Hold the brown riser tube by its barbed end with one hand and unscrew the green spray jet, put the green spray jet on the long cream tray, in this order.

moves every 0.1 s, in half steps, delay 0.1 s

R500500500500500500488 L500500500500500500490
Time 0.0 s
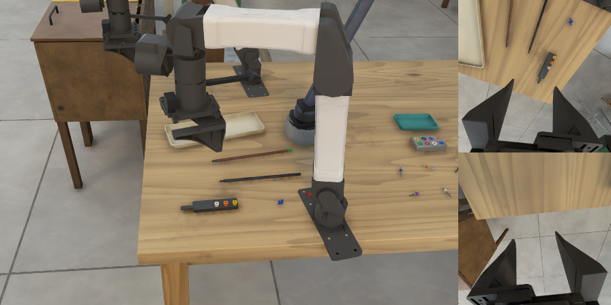C540 R441651527503600500527499404075 L496639423501600501525500403075

R502496484496506505500 L499512514
R505488459491514513489 L500530534498500499489
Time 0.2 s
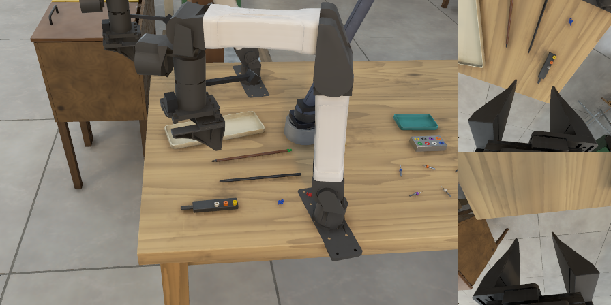C540 R441651526503600499526499403063 L496640423501600501525500403065

R513476425482526521500 L503556564497500498500
R521464391473536527488 L506580589497500498490
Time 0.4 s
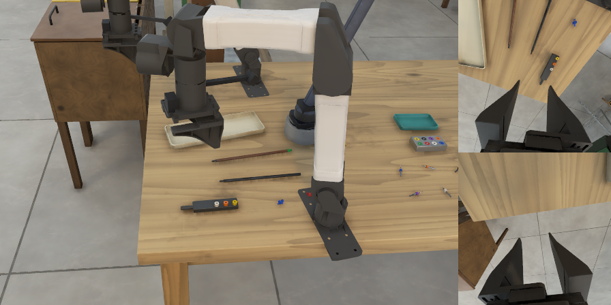C540 R441651521497600495519496402052 L496643428501600500525500403054

R529456373464542528500 L515598598
R535454372457542525488 L524608592497500500490
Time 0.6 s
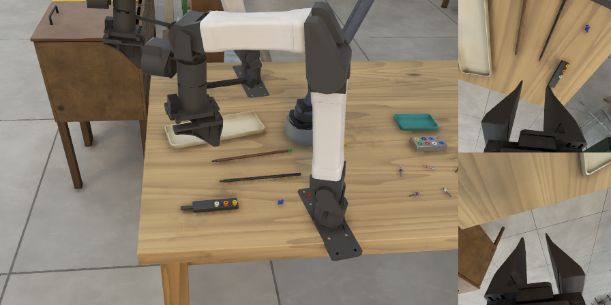C540 R444647509487598486507487401040 L496652438501600500525500403044

R537460393460536518500 L526600569
R531468421467526511500 L522584544
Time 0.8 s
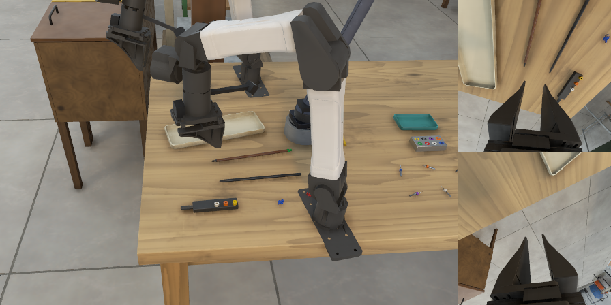C540 R447643498478594475495473404028 L498661445500600500525500403034

R521480451479514505500 L515556521
L510532507
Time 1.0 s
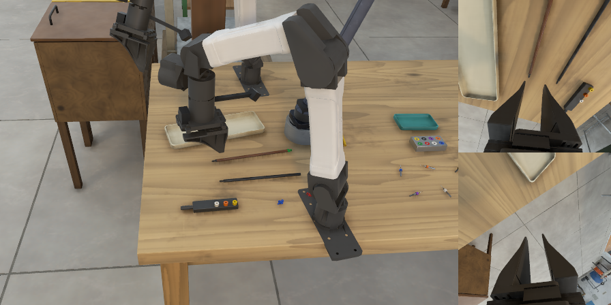C540 R449641493475592470491467406028 L500666448500600500525500403034

R507494490
hold
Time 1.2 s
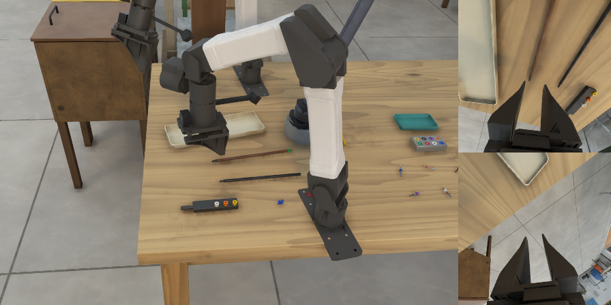C540 R449641493475592469490466407028 L500667448500600501525501403034

L504512498497500498492
L506516502500502497500
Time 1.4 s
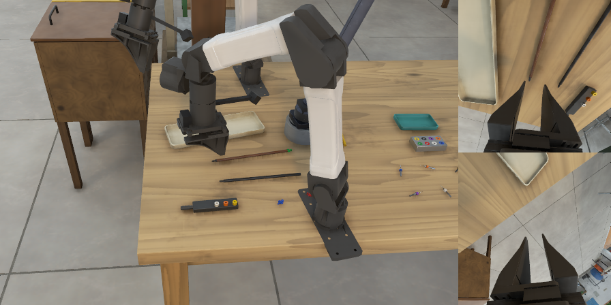C540 R449641493475592469490466407028 L500667448500600500524500403033

L510520507500504497500
L513530509501508498500
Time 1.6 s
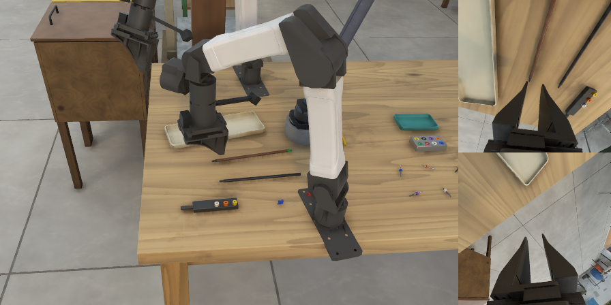C540 R449641493475592469490466407028 L500668448500600500524500403026

L515542513502510497500
L516552512504512498500
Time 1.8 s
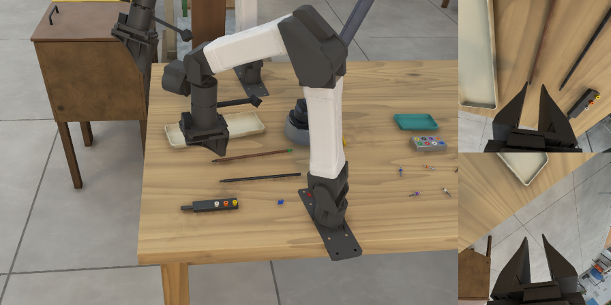C540 R449641493475592469490466407028 L501671449500600501521501402026

L516558512504512498500
L512550507
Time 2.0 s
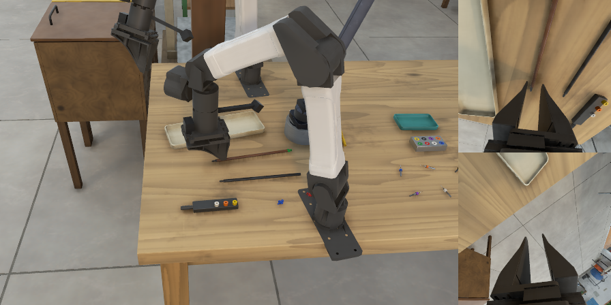C540 R449641493475592469490466407028 L502675450500600503518502402026

L508538503500504497500
L504526501
